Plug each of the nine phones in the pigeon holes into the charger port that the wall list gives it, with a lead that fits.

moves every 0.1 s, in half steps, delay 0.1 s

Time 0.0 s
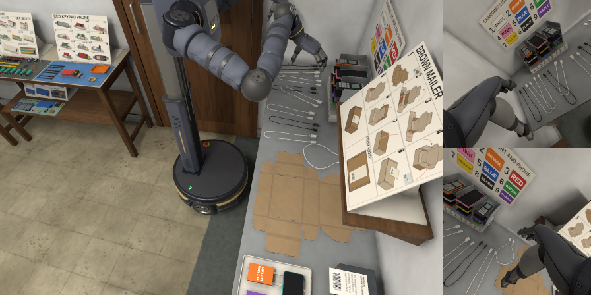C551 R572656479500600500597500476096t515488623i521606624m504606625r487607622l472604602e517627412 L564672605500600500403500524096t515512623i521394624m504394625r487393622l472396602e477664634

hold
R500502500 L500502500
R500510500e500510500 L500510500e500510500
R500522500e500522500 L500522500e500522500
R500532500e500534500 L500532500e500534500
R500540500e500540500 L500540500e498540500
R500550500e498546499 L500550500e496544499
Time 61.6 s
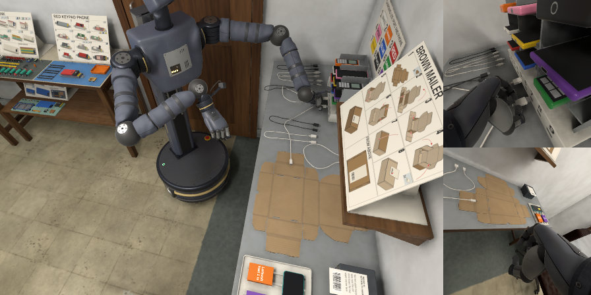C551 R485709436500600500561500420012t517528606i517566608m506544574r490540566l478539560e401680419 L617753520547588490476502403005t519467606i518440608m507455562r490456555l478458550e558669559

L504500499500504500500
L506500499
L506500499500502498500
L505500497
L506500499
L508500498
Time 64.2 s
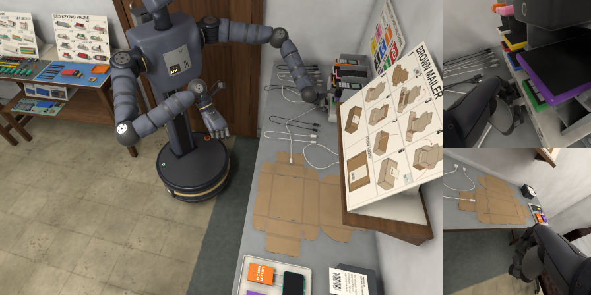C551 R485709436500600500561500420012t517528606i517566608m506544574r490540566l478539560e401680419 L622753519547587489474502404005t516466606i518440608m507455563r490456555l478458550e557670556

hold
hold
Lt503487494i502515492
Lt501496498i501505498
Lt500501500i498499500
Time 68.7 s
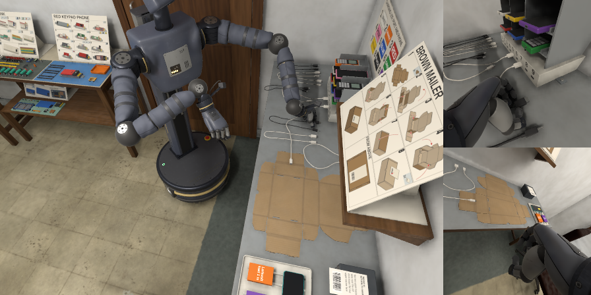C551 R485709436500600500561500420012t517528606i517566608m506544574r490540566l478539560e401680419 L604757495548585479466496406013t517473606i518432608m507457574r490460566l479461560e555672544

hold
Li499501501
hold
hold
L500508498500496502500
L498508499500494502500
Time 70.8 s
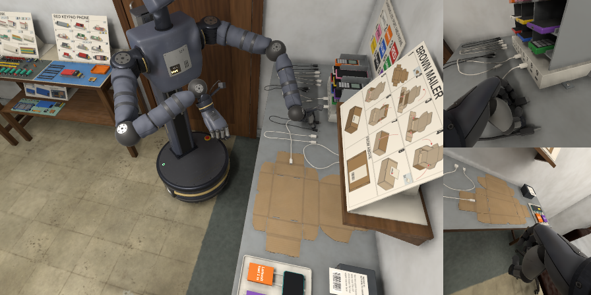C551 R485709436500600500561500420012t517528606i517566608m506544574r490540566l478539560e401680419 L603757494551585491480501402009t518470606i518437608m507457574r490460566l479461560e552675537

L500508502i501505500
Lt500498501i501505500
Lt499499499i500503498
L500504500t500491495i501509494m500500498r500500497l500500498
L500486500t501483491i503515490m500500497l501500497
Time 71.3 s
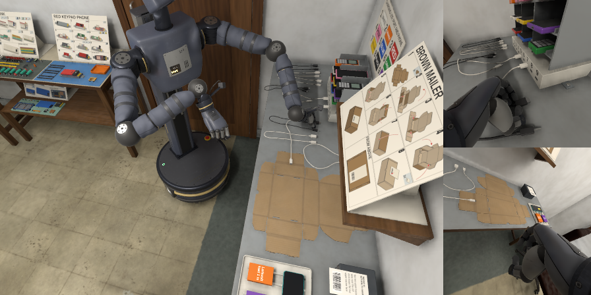C551 R485709436500600500561500420012t517528606i517566608m506544574r490540566l478539560e401680419 L603757494551585491481501402005t518469606i518441607m507457574r490460566l479461559e552676536

L500464502498500500500t501482491i503516490m500500497r500500497
L500452500t501485493i503515492m500500497r500500497l501499497
L498456500498500500500t500490495i502512494m500500497r500500497
L498476499t500492496i500510495m500500497r500500497l500500498
Li501510495m500500497r500499497l500500498
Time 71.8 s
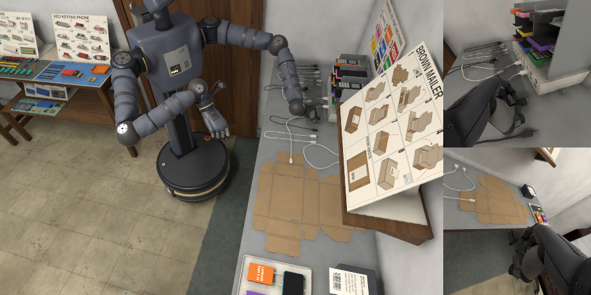C551 R485709436500600500561500420012t517528606i517566608m506544574r490540566l478539560e401680419 L603748495551585490480500402004t518467606i519441608m507456569r490460561l479460555e554670540

L502500500m500500497l500499498
Lm500500497r500499497l500499498
L501494504
L501474520m500499498r500499498l500499498
L504454542498502500500
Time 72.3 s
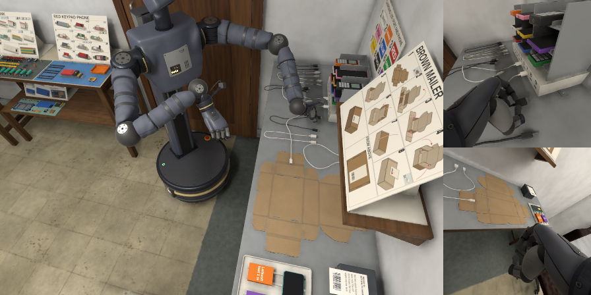C551 R485709436500600500561500420012t517528606i517566608m506544574r490540566l478539560e401680419 L603747495551586490480500402004t518467606i518441608m507456565r490459557l478459552e554670540

L507466572496504501500
L511494592496504501500m500499499r500498499
L525530572498504500500
L539554536
L545554506
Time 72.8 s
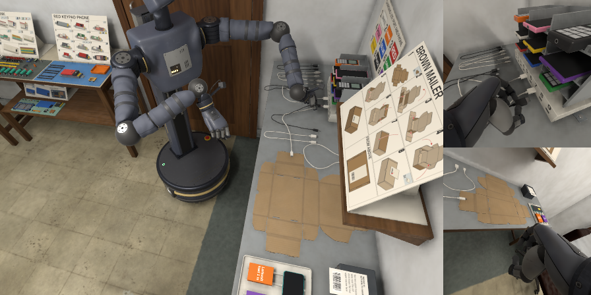C551 R485709437500600500561500420012t517528606i517566608m506544574r490540566l478539560e401680419 L608746513550585486477497403005t518467606i518441608m507455563r490457556l478458551e558664559

L543536492t501490495i503512493
L525516494t501488494i503513492
L508504500t501486492i502515490
Lt501487493i500514491
Lt501491496i498510494m500500499
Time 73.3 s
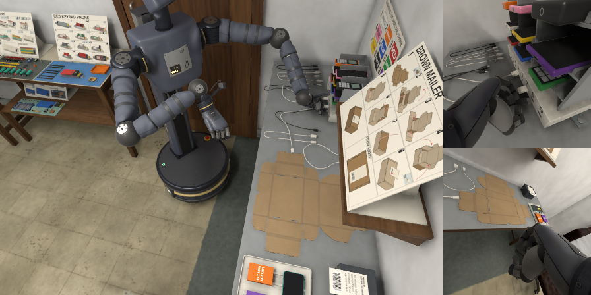C551 R485709436500600500561500420012t517528606i517566608m506544574r490540566l478539560e401680419 L615752512550585486477498403004t518467606i522441608m507455563r490457556l478458551e557670554

Lt501492496i498509494
Lt501491495i501511494
hold
hold
L501500498501504504500
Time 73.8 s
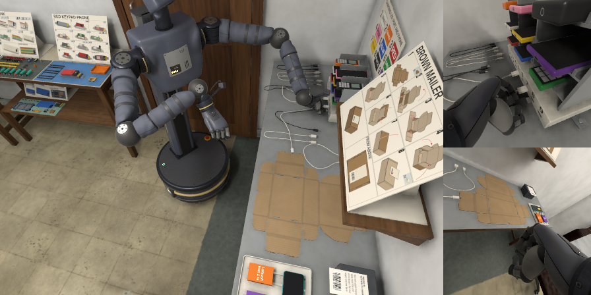C551 R485709436500600500561500420012t517528606i517566608m506544574r490540566l478539560e401680419 L615752512550585486477498403005t518467606i520441609m507455562r490457556l478458551e557670555

L503500497504506507500
L504498499504506507500
L504498499503506505500
L502500500503504503500
hold
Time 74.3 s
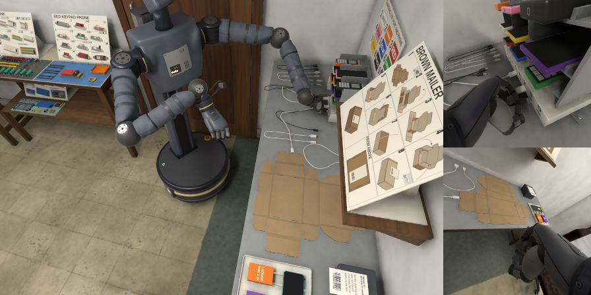C551 R485709436500600500561500420012t517528606i517566608m506544574r490540566l478539560e401680419 L616752512545588486473499404005t518467606i520441609m507455562r490457556l478458551e557669555

hold
L500500500
hold
L500500500500496502500
L498500500500492502500
L498500500500490502500
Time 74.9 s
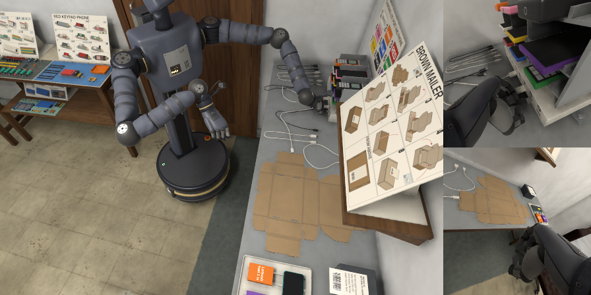C551 R485709436500600500561500420012t517528606i517566608m506544574r490540566l478539560e401680419 L616752512544589488474500403005t518467606i520441609m507455562r490457556l478458551e557670554

L498500500499490502500
L500500500499492502500
L500500500500492502500
L498500500500492502500
L498500499500492502500
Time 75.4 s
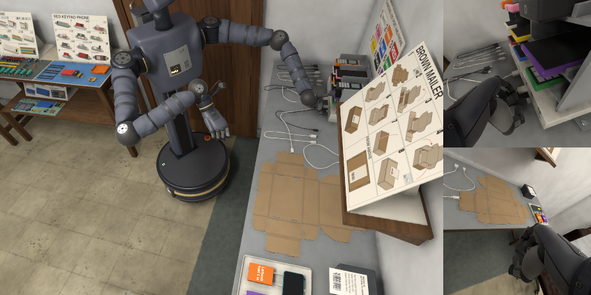C551 R485709436500600500561500420012t517528606i517566608m506544574r490540566l478539560e401680419 L615753512544590491483499402005t518467606i520441609m507455562r490457556l478458551e557671551

hold
L500498500500498500500
hold
hold
L504498501
L506498501502498500500
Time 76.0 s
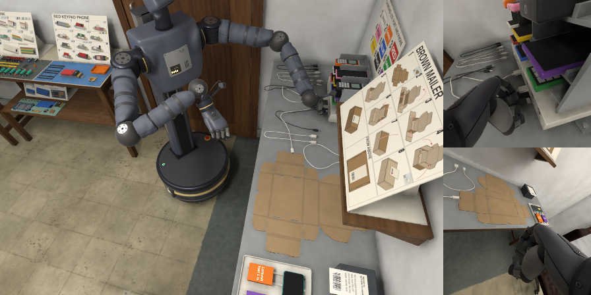C551 R485709436500600500561500420012t517528606i517566608m506544574r490540566l478539560e401680419 L615753512543590493486499401005t518467606i520441609m507455562r490457556l478458551e556671550

L508500498
L506500499502500500500
L506500499
L508500498
L510500498t501490495i500512493m500500501
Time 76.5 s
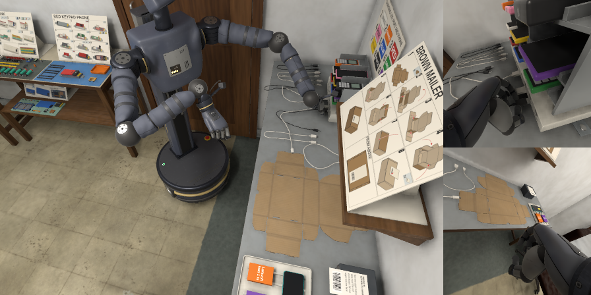C551 R485709436500600500561500420012t517528606i517566608m506544574r490540566l478539560e401680419 L617752512543590494486500401005t517467606i520441609m507455562r490457556l478458551e556672548

L509500496t502488494i501514492
L508502498t503486493i503516491
Lt503484491i504518489
Lt503482490i504519487
Lt504480489i505521486
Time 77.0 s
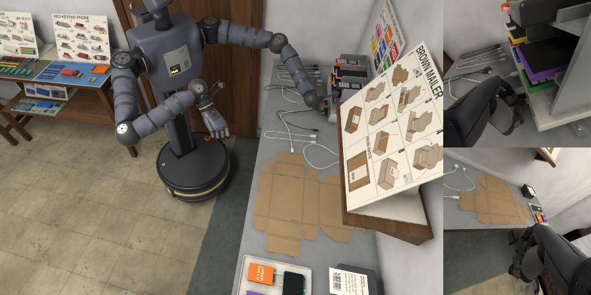C551 R485709436500600500561500420012t517528606i517566608m506544574r490540566l478539560e401680419 L618752511543590494486500401005t516467606i518440609m507455563r490457556l478458551e555672547

hold
L510502498494500501500
L514502497488500501500
L518502496496500499500
L521504495516500498500
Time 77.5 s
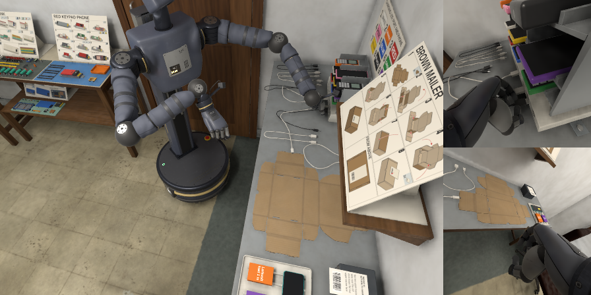C551 R485709436500600500561500420012t517528606i517566608m506544574r490540566l478539560e401680419 L618752511543590491487497401005t516467606i518440609m507455563r490457556l478458551e556672549

L521508493512500499500
L521508493488502501500
L519504495
L514504497498500500500
L511504495506500499500
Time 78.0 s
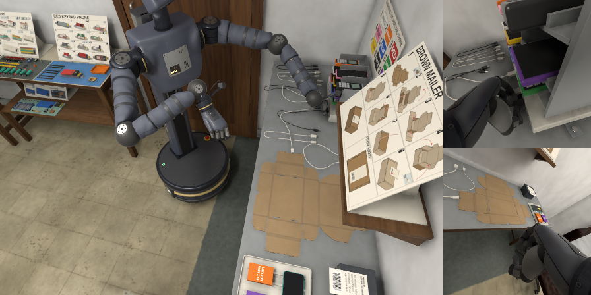C551 R485709436500600500561500420012t517528606i517566608m506544574r490540566l478539560e401680419 L620752511543590491486497401004t514467606i518440609m507455563r490457556l478458551e555673547

L511504495
hold
L512504497
hold
Lt506483491i504518488
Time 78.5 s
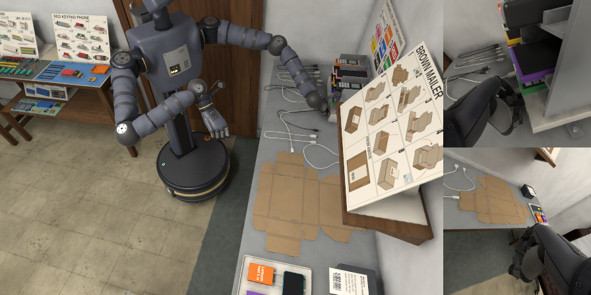C551 R485709437500600500561500420012t517528606i517566608m506544574r490540566l478539560e401680419 L620753511544590494487500401004t514466606i518440609m507455563r490457556l478458551e555674545

Lt503493497i502508496
Lt500501500i500499500
Lt500502500i500498500
Lt500504502i499497500
Lt500505500i499496500
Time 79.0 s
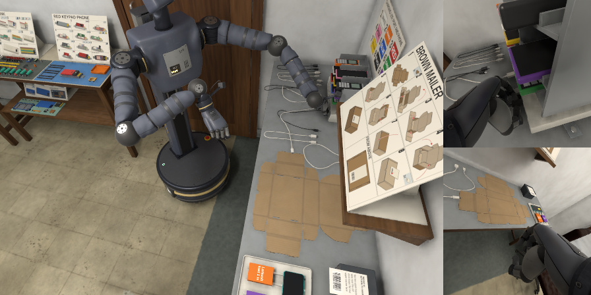C551 R485709436500600500561500420012t517528606i517566608m506544574r490540566l478539560e401680419 L621752510544590494487500401006t514467606i518439609m507455563r490457556l478458551e555674544

Lt501504500i499493500m500501504r500502504l500501503
L502504501t502502499m500502507
Lt502501500i499494500m500502507r500502507l501502506
R502500501 L501504504t502500500m500500506r500500504
Lm500500504r500500504l500500503
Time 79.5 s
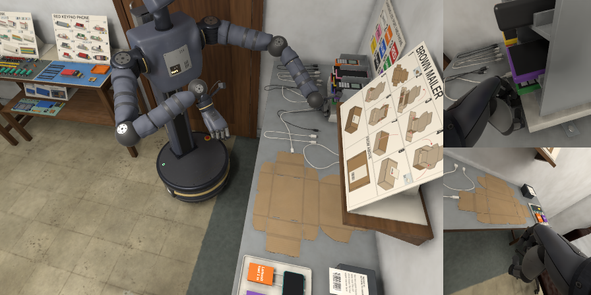C551 R485709436500600500560500420012t517528606i517566608m506544574r490540566l478539560e401680419 L622752510544590494486500401012t516472606i517434607m507457569r490459560l478460554e554674544

L499504504t501500500m500500503l500500502
L495504505r500500502l500500502
L491504506
L489502507r500501501
R500500500 L484482504r500501501
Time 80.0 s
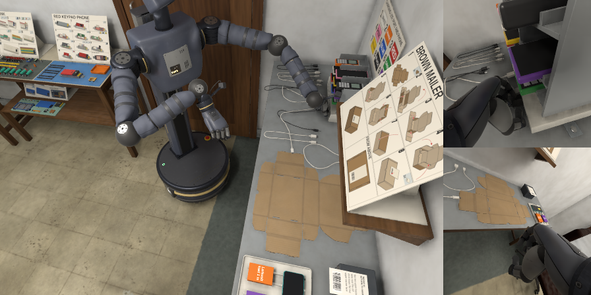C551 R485709436500600500561500420012t517528606i517566608m506544574r490540566l478539560e401680419 L621753511544590494486500401013t517472606i517433607m507457574r490459565l478461559e555673545

L482456502i499498502
L469444483500502500500i500501501e508460515
L455446457500504498500i500502500e503464493
R498500499 L445464431499506496500i500503499e495478470
L443486415499506494500i500502499
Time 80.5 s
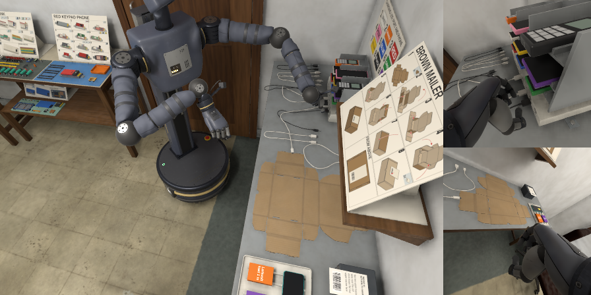C551 R485709437500600500561500420012t517528606i517566608m506544574r490540566l478539560e401680419 L613742507544589493485500401014t517473606i517432609m507457574r490460566l478461559e557666549

L441498409499506494500
L442502411501506496500
L442508411499506496500
L442518413499506494500
L455528431499506494500
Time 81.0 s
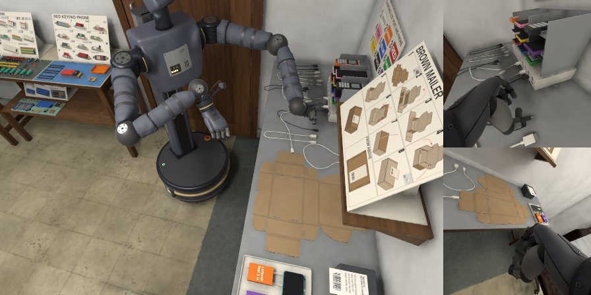C551 R485709436500600500561500420012t517528606i517566608m506544574r490540566l478539560e401680419 L598741484548587490479500402013t517472606i517433608m507457574r490460566l478461559e551667532

L471536454
L484528477
L494512493498502500500
hold
hold
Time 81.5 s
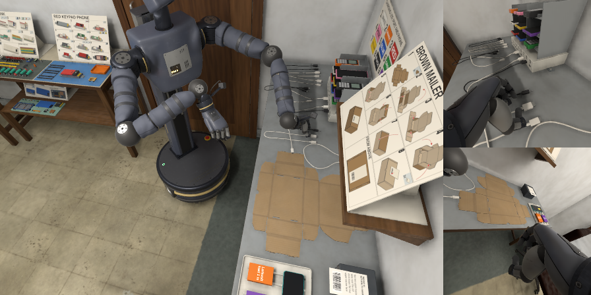C551 R485709436500600500561500420012t517528606i517566608m506544574r490540566l478539560e401680419 L590748472550586488476500403013t517472606i517433608m507457574r490460566l478461559e545673522

L513518495492496502500
L525540492484492504500
L521548495486494503500
L512542497492498500500
L504526499496500499500
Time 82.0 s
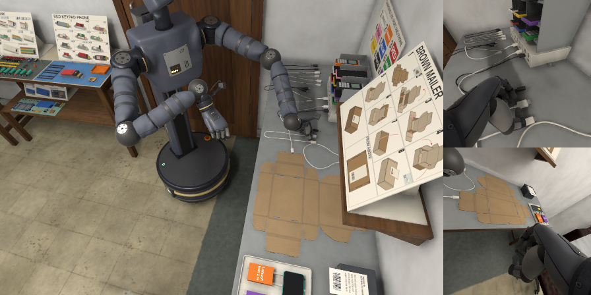C551 R485709436500600500561500420012t517528606i517566608m506544574r490540566l478539560e401680419 L594754471549585483480492402013t517472606i517433608m507457574r490460566l478461559e544677521

L500508500498500500500
hold
Li500499501
Lt500497500i500503501
L500506500498500500500t500496500i500504501
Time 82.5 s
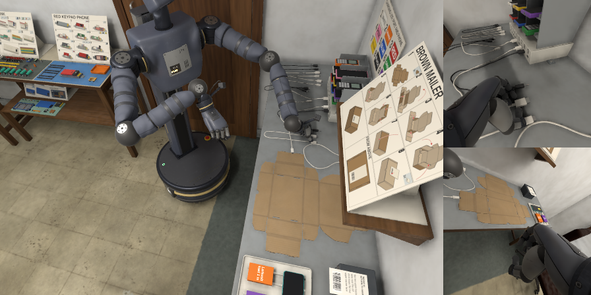C551 R485709436500600500561500420012t517528606i517566608m506544574r490540566l478539560e401680419 L595757471549585481480490402012t517472606i518434607m507457574r490460566l478461559e543679521

L500508500496500501500t500496500
Lt500497500i500504501
Li500504501
Lt500498500i500504500
Lt500498499i500503499
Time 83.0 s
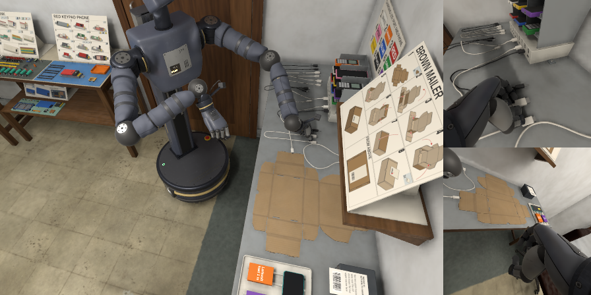C551 R485709437500600500561500420012t517528606i517566608m506544574r490540566l478539560e401680419 L595757471549585480481488403005t518468606i518440608m507457574r490460566l478461559e543678522

L500508498t501491495i502509495m500500498r500499498l501500498
L500504498t502484491i503515491m500500497r500500497
L500486498t502483490i504517489m500500497l501500497
L500464498500500500500t502481490i503519489m500500497r500500497
L500452500502500500500t501485493i502516492m500500497r500500497l500500498
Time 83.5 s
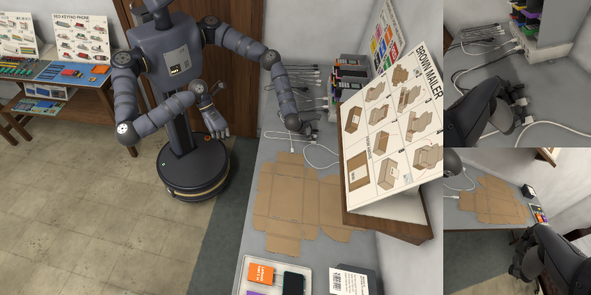C551 R485709436500600500561500420012t517528606i517566608m506544574r490540566l478539560e401680419 L595755471549585480480488403004t518467606i519440608m507457571r490460563l479460557e544678522

L498456500t500489495i502512494m500500497r500500497l500500498
L500474500502500500500t500492496i502509495m500500497r500500497l500500498
Li502509494m500500497l500499498
L500500500m500500497r500499497l500499498
hold
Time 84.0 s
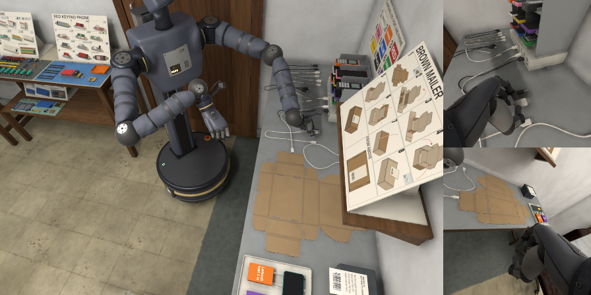C551 R485709436500600500561500420012t517528606i517566608m506544574r490540566l478539560e401680419 L595747471549585481480490403004t518467606i519441608m507457566r491460559l479460553e546673524

Lm500499498l500499498
Lr499499499
hold
hold
L504480518m500499499r500498499
L509464539
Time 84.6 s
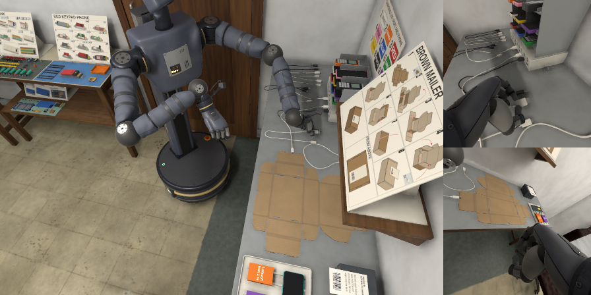C551 R485709436500600500561500420012t517528606i517566608m506544574r490540566l478539560e401680419 L595747471549585481480490403004t518467606i518441608m507456563r490458556l478459551e546673524

L518464566500500502500t500490495i502510494
L520476586t500491496
L524490593502502501500
L524500593503502503500
L523514589503500503500
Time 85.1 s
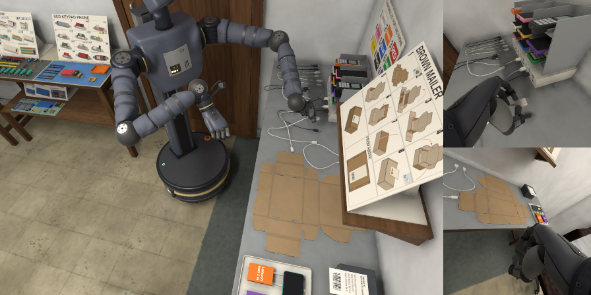C551 R485709436500600500561500420012t517528606i517566608m506544574r490540566l478539560e401680419 L599740489548586481480490403005t518467606i518441608m507455562r490457556l478459551e555665542

L525526578502500501500i502509494
L534540547
L545546516
L545540498i502510494
L537528493t500488494i502512492
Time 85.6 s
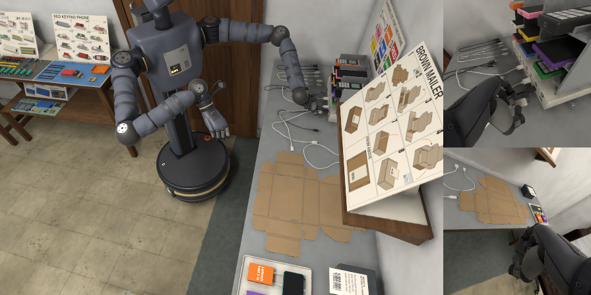C551 R485709437500600500561500420012t517528606i517566608m506544574r490540566l478539560e401680419 L608748505546587483479491403005t518467606i518441608m507455562r490457556l478459551e557668553

L521512495500500500500t501486493i503514491
Lt502483491i504516491
L502498500t501484491i503515491
Lt501489494i502511494m500500499l500499499
Lt501490495i502510494
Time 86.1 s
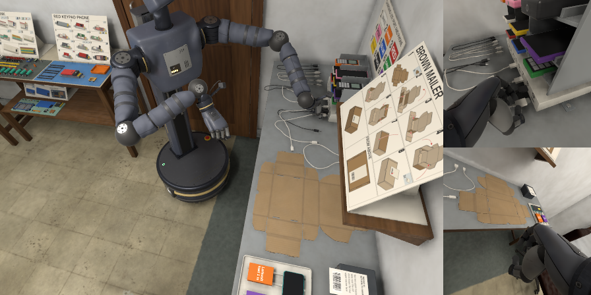C551 R485709436500600500561500420012t517528606i517566608m506544574r490540566l478539560e401680419 L613752504546587483479492403005t518467607i518441608m507455562r490457556l478459551e556671549

hold
Lm500500501
hold
hold
L502502500502500500500
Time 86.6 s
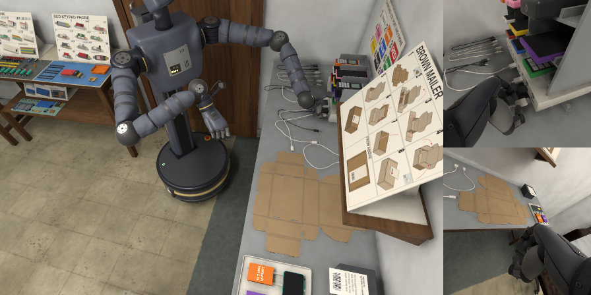C551 R485709436500600500561500420012t517528606i517566608m506544574r490540566l478539560e401680419 L613752504546587483479492403005t518467607i518441608m507455562r490457556l478458550e556671549

L506502499504502499500
L507502496506502499500
L508500498
L508502498
L508502500
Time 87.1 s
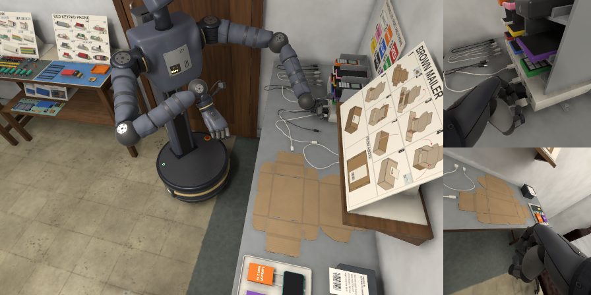C551 R485709436500600500561500420012t517528606i517566608m506544574r490540566l478539560e401680419 L615752503547587485478495402005t518467607i518441608m507455563r490457556l478458550e556671547

L510500498t500489495i502511494l500501501
L510500498t501487494i503513493
L509502496t502485492i503515491
Lt503483491i503517490
Lt503482490i501518488
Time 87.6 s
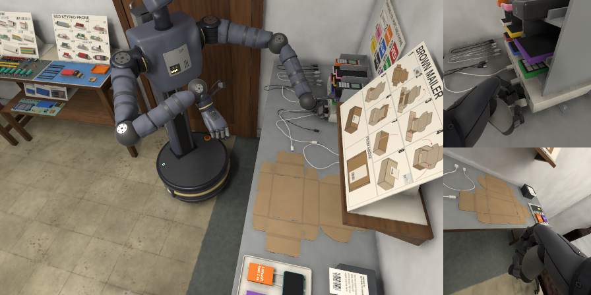C551 R485709437500600500561500420012t517528606i517566608m506544574r490540566l478539560e401680419 L616752503547587485479495402004t517466606i521441609m507455563r490457556l478459551e555672546

Lt504480488i502520486
Lt505480488
L504504499496500501500
L509504496490500502500
L513504495490500502500
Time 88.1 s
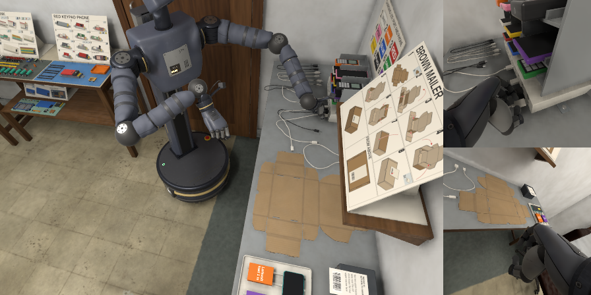C551 R485709436500600500561500420012t517528606i517566608m506544574r490540566l478539560e401680419 L616752503547587485479494402004t516467606i519440609m507455563r490457556l478459551e555672546

L517504492508502498500
L520504491518502496500
L520506489498500500500
L520504489480500503500
L517502492490502500500
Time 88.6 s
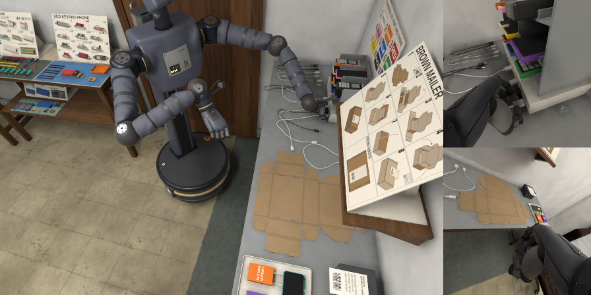C551 R485709436500600500561500420012t517528606i517566608m506544574r490540566l478539560e401680419 L618752503547587486479496402004t515466606i519440609m507455563r490457556l478459551e554673544

L515504492506502499500
hold
hold
hold
hold
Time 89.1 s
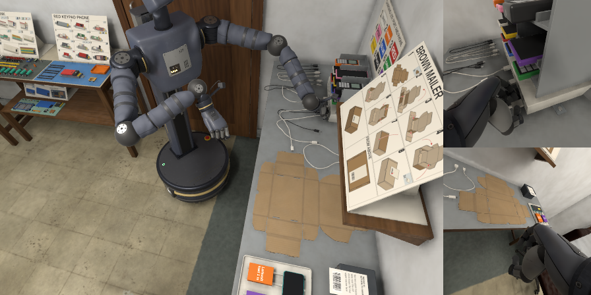C551 R485709436500600500561500420012t517528606i517566608m506544574r490540566l478539560e401680419 L619752502547587486479495402004t516466606i519440609m507455563r490457556l478459551e554673544

L507506494t504483490i503518489
L505506495t502492496i501508496
L503506497t500501500i500499500
L501506498t500502500i500498500
Lt500504500i500497500
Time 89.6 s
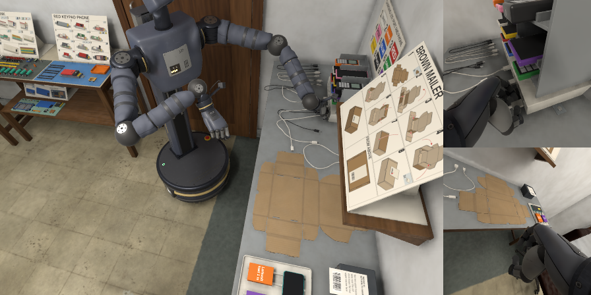C551 R485709436500600500561500420012t517528606i517566608m506544574r490540566l478539560e401680419 L619752502547587485479495402004t516466606i519440608m507455563r490457556l478459551e555673544

L498504499502502500500i500496500
R502500500 L492506502510502498500t500502500i500497501
L484506504518500498500i500497501
L479504505522500497500
L479502505521500495500
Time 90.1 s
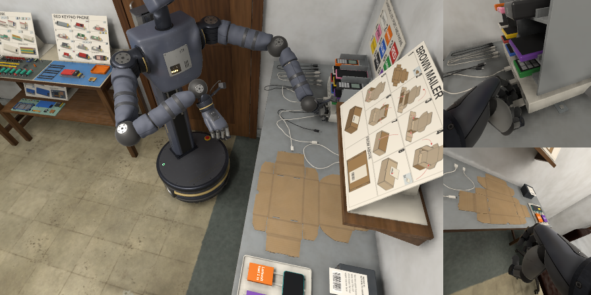C551 R485709436500600500560500420012t517528606i517566608m506544574r490540566l478539560e401680419 L617753503548587491478502402010t515470606i519437608m507455563r490457556l478459551e554674542

L486502503514500497500
L494500501i499499500m500501503r500501502l500500501
Lt501500500i499500499m500501506r500504504l501503503
Lt502500500i499501499r500501505l501502505
L500500498t502496500i500505499m499501509r500502508l501502508
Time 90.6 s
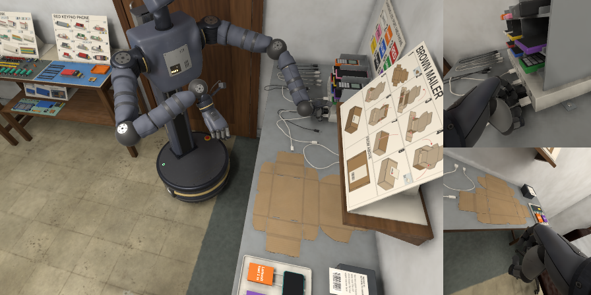C551 R485709436500600500561500420012t517528606i517566608m506544574r490540566l478539560e401680419 L614753504550587500478512403010t516470606i518435609m507456566r490458558l478459552e553675539

L500504498500502500500i500505500l501500506
L500506498i500505500
Lt500498500i501505500
Li501505500
L500498500t500498500i500501499
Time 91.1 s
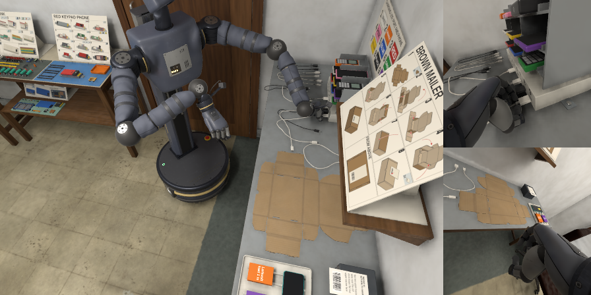C551 R485709436500600500561500420012t517528606i517566608m506544574r490540566l478539560e401680419 L614754503550587499478512403003t518466606i518441608m506457574r490460566l479461560e552675539

L502496500t501495497i501507496m500500499r500499499l500500499
L505498497t502488493i503513491m500500497r500500497l500500497
L507498496t502482489i504519487l501500497
L511498495t503482489m500500497r500500497
L516500496t503481489i504520487m500500497r500500497l501499497
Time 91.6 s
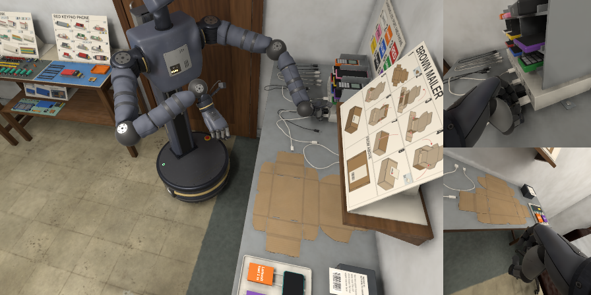C551 R485709436500600500561500420012t517528606i517566608m506544574r490540566l478539560e401680419 L614753503550587500478512403002t517466606i518441608m506457572r490460563l479461557e552675538

L518500496m500500497
L519498493m500500497r500500497l500500498
L517500494i505521486m500500497r500499497l500500498
hold
Lm500500497r500499498l500499498
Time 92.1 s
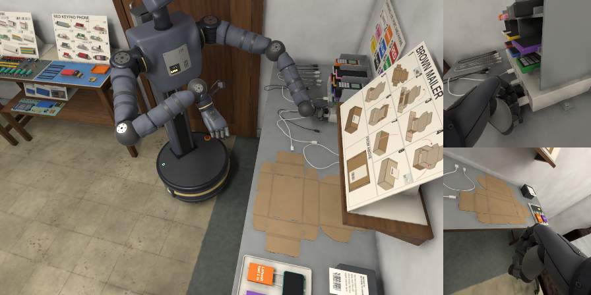C551 R485709437500600500561500420012t517528606i517566608m506544574r490540566l478539560e401680419 L616753503550587500478512403002t515465605i518440609m506457567r490460559l479460554e552676537

hold
Lt504486492i504516490
Lt501495498i501506497m500500501
Lt500501500i500499500m500500502r500500501l500501501
Lt500503501i500498500
Lt501504501i500497500
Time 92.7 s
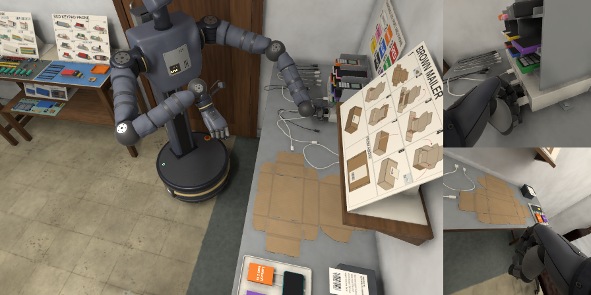C551 R485709437500600500561500420012t517528606i517566608m506544574r490540566l478539560e401680419 L616753503550586500478512403002t514465605i518439609m506457566r491459557l479460552e552676537

Lt500505501i499497500
Lt501505500i499495499m500500503r500500502l500500503
Lt502503500i500495499m500500505
L500500502t502502500i500497498m500500506r500501506l501501503
L501500504t502501500l501501503
